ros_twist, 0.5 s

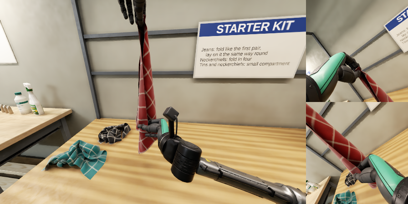R 522 110 1086, 37 91 -21, 92 -38 -1, 0, tips 13 40 125, 19 53 126, 3 51 126, -12 47 122, -28 49 109. L 554 102 1431, 70 10 -71, -70 -10 -70, 0, tips 15 -44 122, 22 -55 126, 4 -53 124, -13 -50 121, -28 -52 109. Base. Head 8 12. Camera 161 13 1317, 93 14 -35, 14 -99 -2

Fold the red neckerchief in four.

right_twist: {linear: {x: -0.031, y: -0.088, z: 0.020}, angular: {x: -0.26, y: -0.07, z: 0.09}}
right_gripper: {position: 0.000}
right_thumb: {thumb_x: 0.000, thumb_y: 0.000, thumb_z: 0.000}
right_index: {index_x: 0.000, index_y: 0.000, index_z: 0.000}
right_middle: {middle_x: 0.000, middle_y: 0.000, middle_z: 0.000}
right_ring: {ring_x: 0.000, ring_y: 0.000, ring_z: 0.000}
right_little: {little_x: 0.000, little_y: 0.000, little_z: 0.000}
left_twist: {linear: {x: 0.005, y: 0.008, z: -0.009}, angular: {x: -0.28, y: 0.03, z: 0.08}}
left_gripper: {position: 0.000}
left_thumb: {thumb_x: 0.000, thumb_y: -0.002, thumb_z: -0.001}
left_index: {index_x: 0.000, index_y: 0.000, index_z: 0.000}
left_middle: {middle_x: 0.000, middle_y: 0.000, middle_z: 0.000}
left_ring: {ring_x: 0.000, ring_y: 0.000, ring_z: 0.000}
left_little: {little_x: 0.000, little_y: 0.003, little_z: 0.000}
cmd_vel: {linear: {x: 0.000, y: 0.000}, angular: {z: 0.000}}
head: {pan: 0.00, tilt: 0.00}
